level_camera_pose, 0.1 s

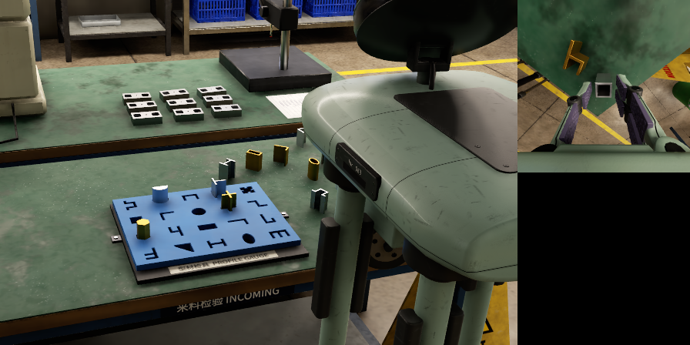R 496 806 1511, 0 100 0, 41 0 91, 40. Base. Camera 851, 2 44 90, 100 -4 0
R624701628500600500541500591040 B500500500

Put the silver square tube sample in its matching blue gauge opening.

R624704628500600500541500591032
